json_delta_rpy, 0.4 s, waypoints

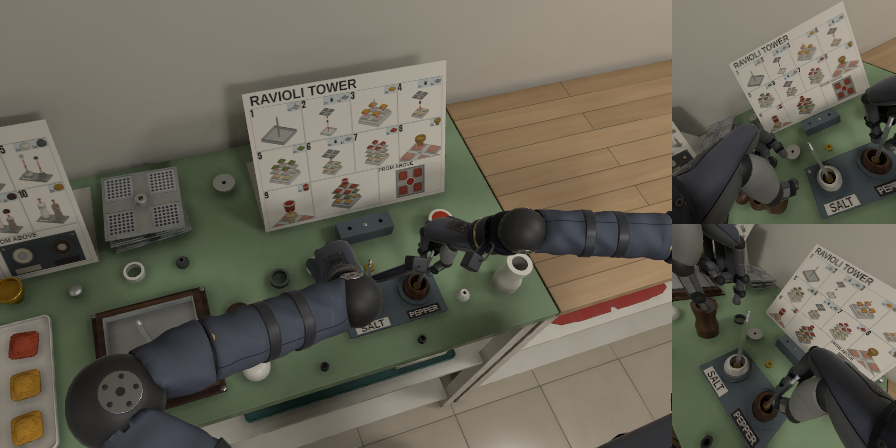R 511 -117 113, -11 21 -97, 92 38 -2, 0, tips 15 33 125, 17 51 125, 6 45 62, -10 43 56, -22 42 51. L 512 46 167, 3 -21 -98, -100 -5 -2, 19, tips 15 -23 124, 16 -71 126, 7 -44 74, -10 -40 66, -22 -39 59. Base. Camera 158 266 1015, 46 -24 -85, -35 -93 7

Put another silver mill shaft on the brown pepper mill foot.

{"right": {"position": {"x": -0.3, "y": -0.1, "z": 0.3}, "grip": 0.16, "thumb": {"thumb_x": -0.1, "thumb_y": -11.3, "thumb_z": -0.6}, "index": {"index_x": -1.9, "index_y": 17.4, "index_z": 0.6}, "middle": {"middle_x": 0.0, "middle_y": -1.5, "middle_z": 5.0}, "ring": {"ring_x": 0.0, "ring_y": -2.0, "ring_z": 2.5}, "little": {"little_x": 0.5, "little_y": -1.5, "little_z": 3.0}}, "left": {"position": {"x": 0.2, "y": 0.2, "z": 0.0}, "thumb": {"thumb_x": 0.1, "thumb_y": -0.5, "thumb_z": 0.0}, "index": {"index_x": 0.0, "index_y": 0.1, "index_z": 0.0}, "middle": {"middle_x": 0.0, "middle_y": -0.1, "middle_z": 0.2}, "ring": {"ring_x": -0.1, "ring_y": 0.1, "ring_z": -0.3}, "little": {"little_x": 0.3, "little_y": 0.0, "little_z": 0.1}}}
